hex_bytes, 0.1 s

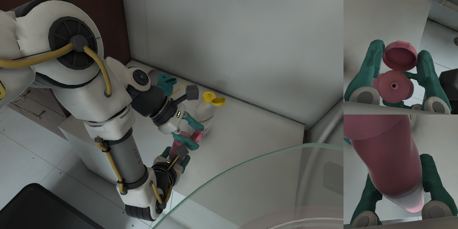R 35 520 259, 38 51 78, 90 1 -44, 43. L 74 413 261, 76 61 -24, -32 1 -95, 40. Camera 639, 3 78 62, 100 -4 0

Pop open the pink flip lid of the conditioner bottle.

80080080080080080086D800800800800800800329
